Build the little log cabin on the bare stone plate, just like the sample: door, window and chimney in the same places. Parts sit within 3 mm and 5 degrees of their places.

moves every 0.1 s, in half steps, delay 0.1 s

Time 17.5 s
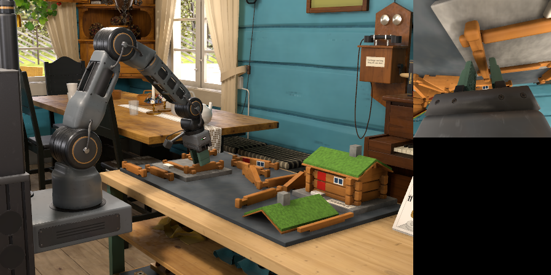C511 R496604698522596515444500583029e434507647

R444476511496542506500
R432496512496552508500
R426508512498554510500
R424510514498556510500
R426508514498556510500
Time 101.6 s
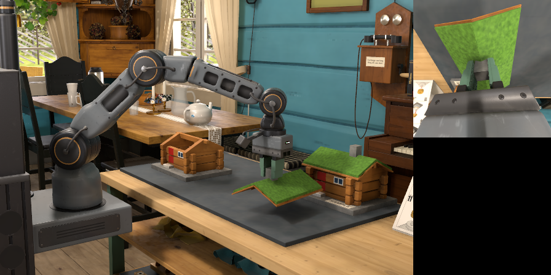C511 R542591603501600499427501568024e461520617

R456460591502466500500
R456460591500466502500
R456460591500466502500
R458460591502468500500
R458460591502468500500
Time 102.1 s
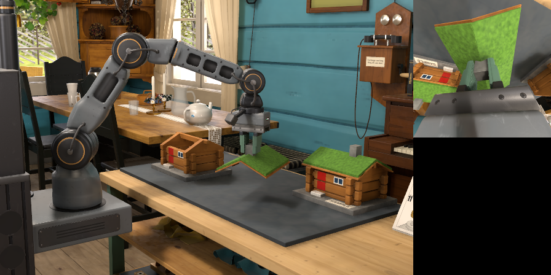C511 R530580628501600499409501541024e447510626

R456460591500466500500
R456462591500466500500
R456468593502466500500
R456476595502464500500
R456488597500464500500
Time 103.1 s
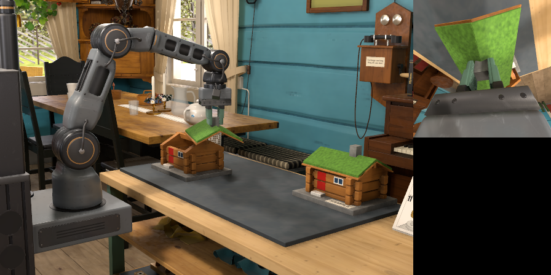C511 R505570680501600500403501476024e432505639

R454510597502464500500
R456510593502466500500
R466520575502472500500
R477530553500480502500
R487522528
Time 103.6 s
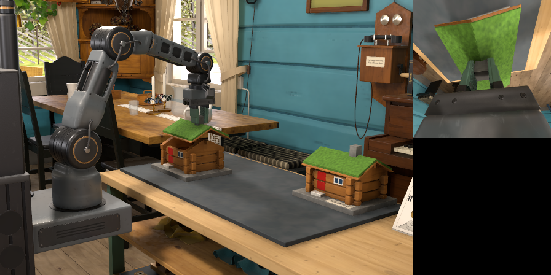C511 R494572703501600500414501448024e432507648

R496508508502498500500
hold
hold
hold
R500498500
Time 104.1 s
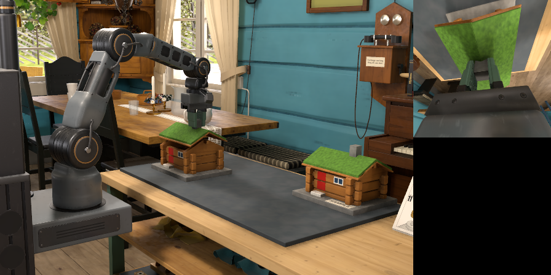C511 R492576708501600501418501443024e433508650

R500502500
R500510500
R500514500
R500516500
R500516500
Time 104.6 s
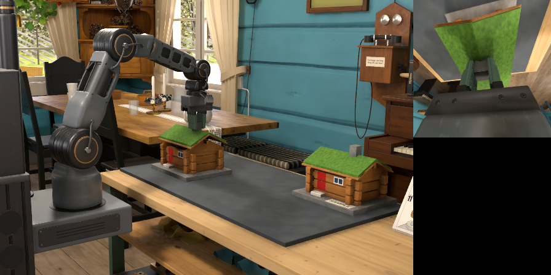C511 R492579708501600501418501443024e433508650

R500514500
R498510500
hold
R500500500
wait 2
R500500500500500500521
hold
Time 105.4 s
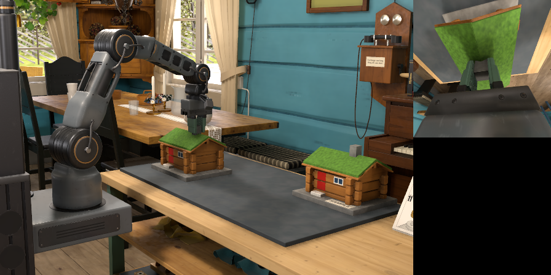C511 R492582708501600501418501443024e434508651

hold
hold
hold
hold
R500484500500500500515
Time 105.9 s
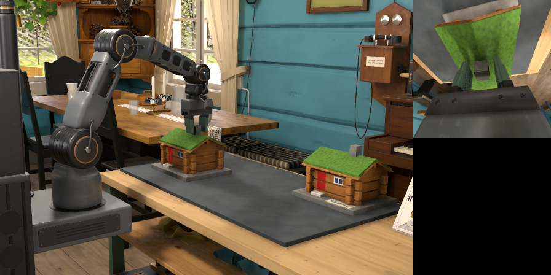C511 R492582708501600501418501443045e434508651

R500456500
R494438494
R484436484
R471442471
R459454459
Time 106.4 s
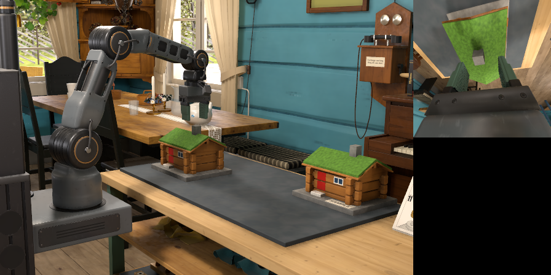C511 R489568706501600501418501443060e431506648

R455464455
R459470457
R471480469
R486490486
hold
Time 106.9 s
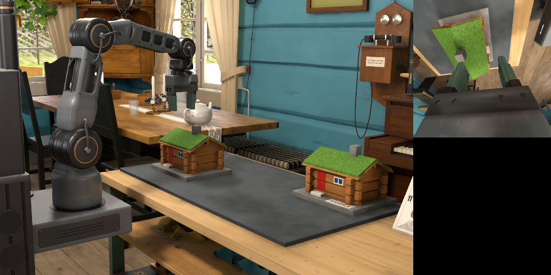C511 R479560696501600501418501443060e420501637

hold
hold
hold
hold
hold
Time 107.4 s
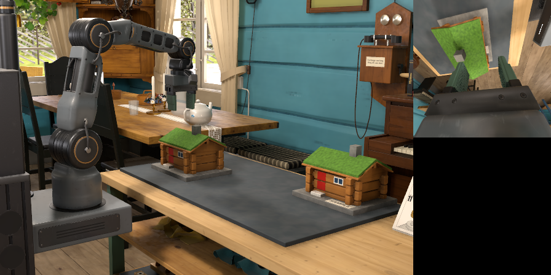C511 R479560696501600501418501443060e419501637

hold
hold
hold
hold
hold
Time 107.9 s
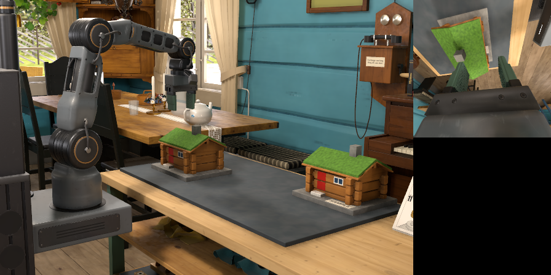C511 R479560696501600501418501443060e419501637

done
